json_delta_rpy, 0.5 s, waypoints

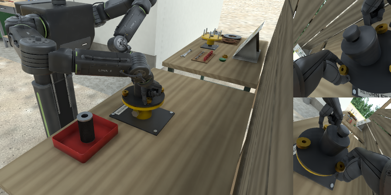R 568 -56 137, -1 -2 -100, 10 99 -2, 16, tips 12 19 105, 12 60 106, 6 36 61, -8 34 55, -18 33 49. L 450 60 136, 0 0 -100, -80 -59 1, 18, tips 13 -18 104, 13 -60 105, 5 -37 60, -9 -34 54, -18 -33 48. Base. Camera 906 -682 572, -42 75 -51, 86 51 4

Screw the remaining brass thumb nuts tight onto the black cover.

{"right": {"position": {"x": -1.2, "y": 2.1, "z": 0.6}, "rotation": {"roll": 1.0, "pitch": -0.4, "yaw": -10.4}, "grip": 0.00, "thumb": {"thumb_x": 1.7, "thumb_y": 15.9, "thumb_z": -4.2}, "index": {"index_x": 1.6, "index_y": -15.9, "index_z": -4.2}, "middle": {"middle_x": 0.0, "middle_y": 0.2, "middle_z": -1.0}, "ring": {"ring_x": 0.0, "ring_y": 0.0, "ring_z": -1.9}, "little": {"little_x": 1.0, "little_y": -0.1, "little_z": -0.6}}, "left": {"position": {"x": 0.2, "y": 0.7, "z": 1.8}, "rotation": {"roll": 0.4, "pitch": -0.3, "yaw": -10.6}, "grip": 0.00, "thumb": {"thumb_x": 0.3, "thumb_y": -13.4, "thumb_z": -2.8}, "index": {"index_x": 1.3, "index_y": 14.1, "index_z": -2.6}, "middle": {"middle_x": 0.0, "middle_y": 0.4, "middle_z": -0.6}, "ring": {"ring_x": 0.0, "ring_y": 0.5, "ring_z": -0.4}, "little": {"little_x": 1.1, "little_y": 0.0, "little_z": -0.1}}, "base": {"forward": 0.0, "left": -0.1, "turn_left": 0.0}}
